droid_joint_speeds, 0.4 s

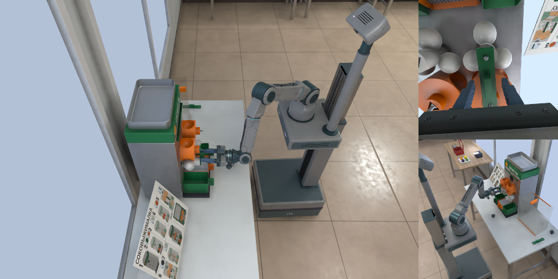R joints -30 59 14 101 39 -82 158, 666 313 265, 100 -5 2, 5 100 0, 50. Torso joints 598. Base. Camera 661 1308 1547, -2 -65 -76, -100 4 -1

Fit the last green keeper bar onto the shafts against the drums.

[0.01, -0.11, 0.06, 0.30, 0.03, -0.11, 0.10, 0.55, 0.000, 0.000, 0.000, 0.000]
